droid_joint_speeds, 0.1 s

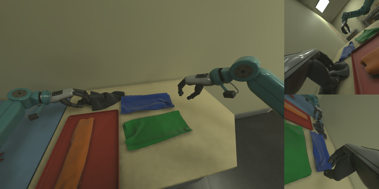R joints 61 61 -29 111 81 -69 -10, 560 -274 922, 18 7 -98, 70 70 18, 22, tips 15 28 125, 21 66 125, 4 65 125. L joints 66 36 -29 58 113 -73 -74, 656 231 855, 20 -54 -82, -28 77 -58, 34, tips 15 -22 124, 21 -71 125, 4 -71 125. Torso joints 173. Base. Head -9 39. Camera 214 -13 1236, 77 -12 -63, -15 -99 0

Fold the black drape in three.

[0.00, 0.00, 0.00, 0.01, 0.00, 0.00, 0.01, 0.77, 0.000, 0.000, 0.000, 0.000, 0.000, 0.000, 0.000, 0.000, 0.000, 0.07, -0.12, -0.03, -0.19, -0.04, 0.01, -0.10, 0.58, 0.000, 0.000, 0.000, 0.000, 0.000, 0.000, 0.000, 0.000, 0.000, 0.000, 0.000, 0.000, 0.00, 0.00, 0.00]
